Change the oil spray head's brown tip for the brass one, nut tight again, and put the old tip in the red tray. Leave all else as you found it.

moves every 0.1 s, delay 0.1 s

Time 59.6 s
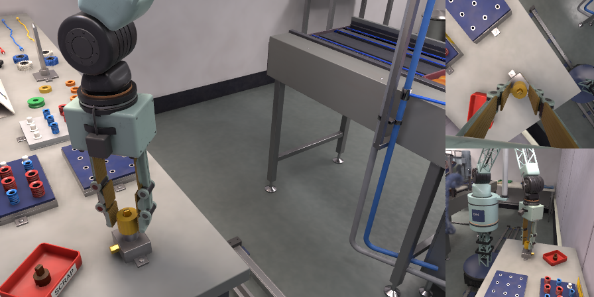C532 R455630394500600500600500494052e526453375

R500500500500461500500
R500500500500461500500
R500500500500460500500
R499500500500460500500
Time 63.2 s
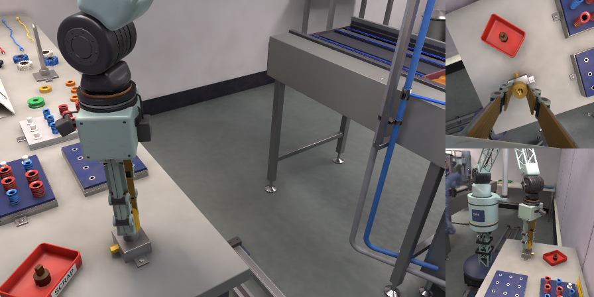C532 R455630394500600500499500600039e526454375

R500500500500540500500
R500500500500540500500
R500500500500540500500
R500500500500540500500
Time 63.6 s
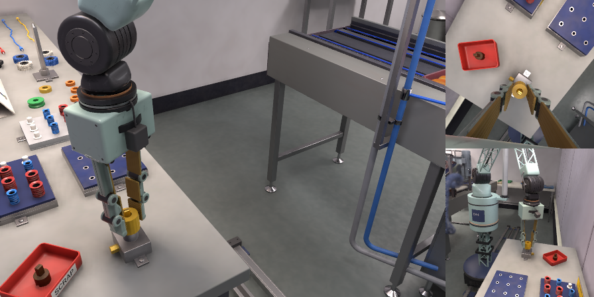C532 R455631394500600500563500578039e526454375

R500500500500540500500
R500500500500540500500
R500500500500540500500
R500500500500540500500
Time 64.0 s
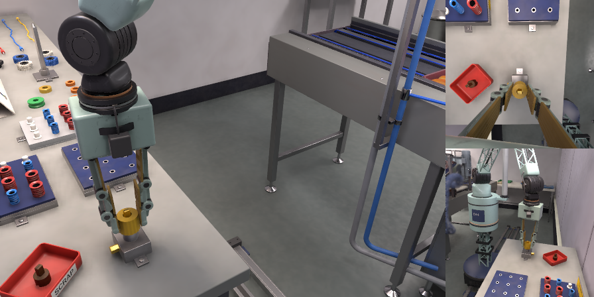C532 R455631394500600500594500535039e526454375

R500500500500540500500
R500500500500540500500
R500500500500540500500
R500500500500540500500
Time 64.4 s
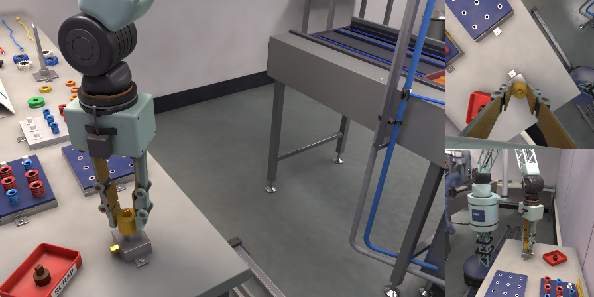C532 R455631394500600500597500474039e526453375

R500500500500540500500
R500500500500539500500
R500500500499539500500
R500500500500540500500
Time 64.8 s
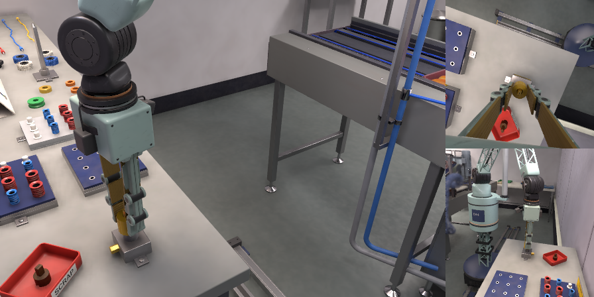C532 R455631394500600500565500424039e526454375

R500500500500540500500
R500500500499540500500
R500500500500535500500
R500500500500520500500
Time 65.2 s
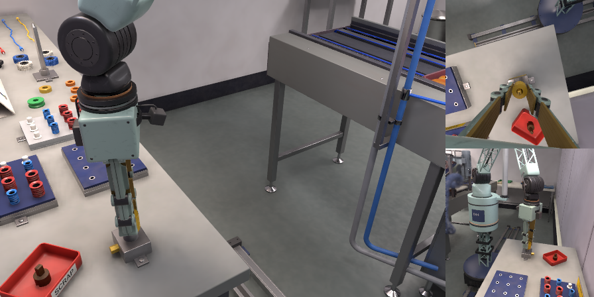C532 R455631394500600500504500400039e526454375

hold
hold
R500500500500498500512
R500500500500494500500
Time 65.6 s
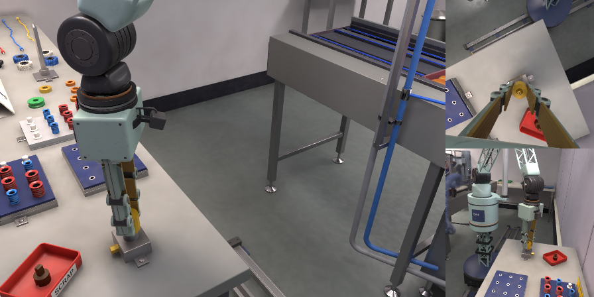C532 R455631394500600500499500400039e526454375

R500500500500480500500
R500500500500466500500
R500500500500461500500
R500500500500460500500
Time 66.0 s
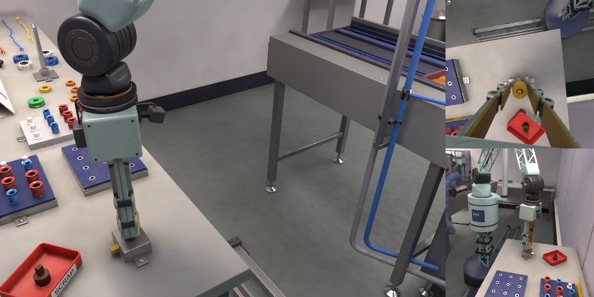C532 R455631394500600500535500406052e526454375

R500499500500460500500
R500499500500460500500
R500500500500460500500
R500501500500460500500
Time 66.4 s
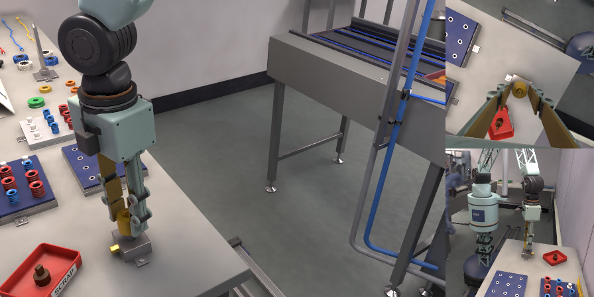C532 R455630394500600500582500443052e526453375

R500500500500460500500
R500500500500460500500
R500500500500460499500
R500500500500461499500
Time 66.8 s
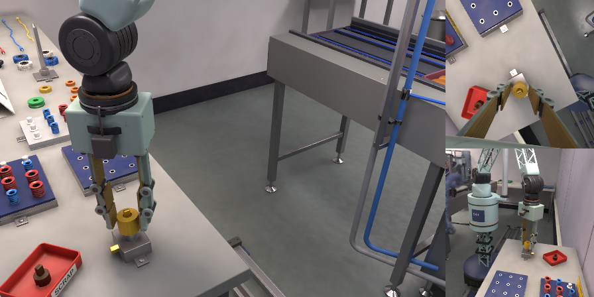C532 R455631394500600500600500501052e526453375

R499500500500460500500
R500500500500460500500
R500500500500460500500
R500500500500460500500
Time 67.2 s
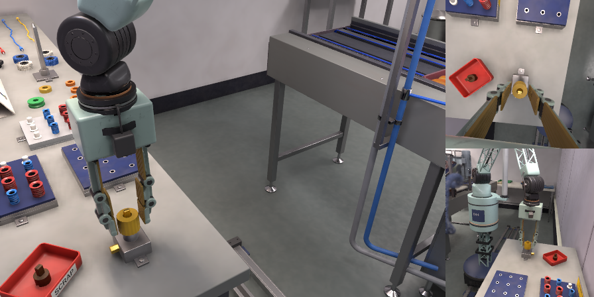C532 R455631394500600500576500565052e526454375

R500500500500460500500
R500500500500461500500
R500500500500460500500
R500500500500460500500
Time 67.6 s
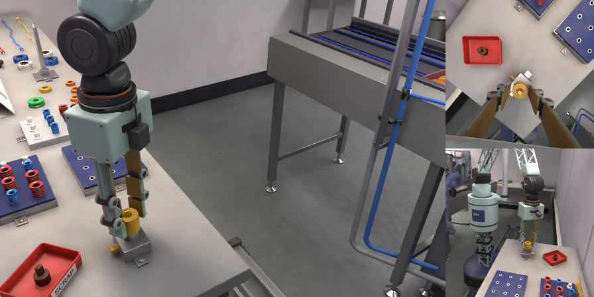C532 R455631394500600500525500597052e526454375

R500500500500460500500
R500500500500460500500
R500500500500460500500
R500500500500461500500
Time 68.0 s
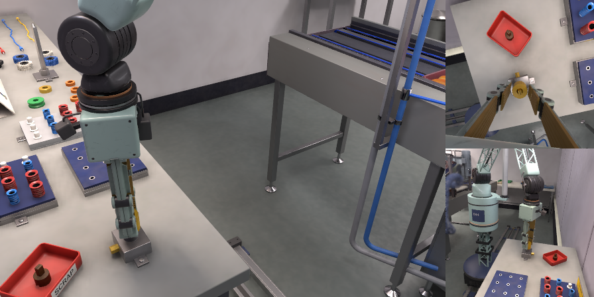C532 R455631394500600500472500596052e526454375

R500500500500461500500
R500500500500460500500
R500500500500460500500
R500500500500460500500
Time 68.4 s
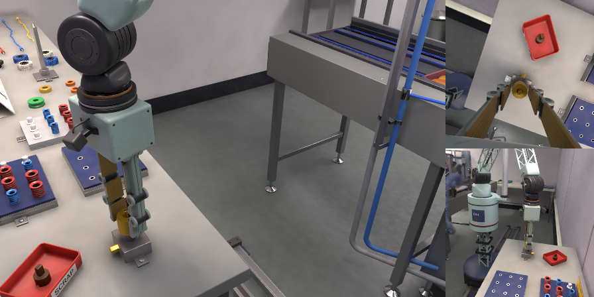C532 R455631394500600500417500556052e526454375

R500500500500461500500
R500500500500460500500
R500500500500460500500
R500500500500465500460
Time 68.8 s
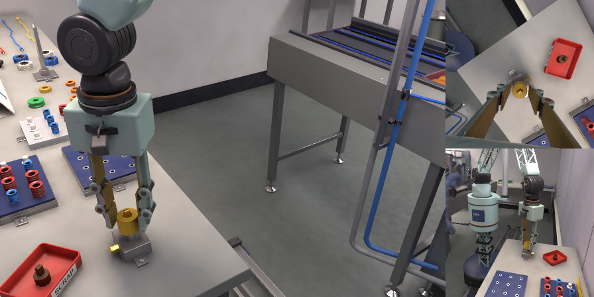C532 R455631394500600500400500498052e526454375

R500500500500481500460
R500500500500501500460
R500500500500521500500
R500500500500534500460
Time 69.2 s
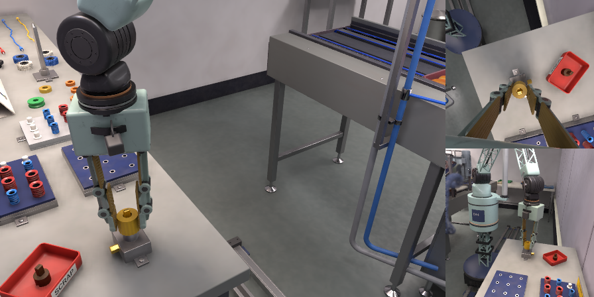C532 R455631394500600500400500495040e526454375

R500500500500539500490
R500500500500540500490
R500500500500540500490
R500500500500540500500
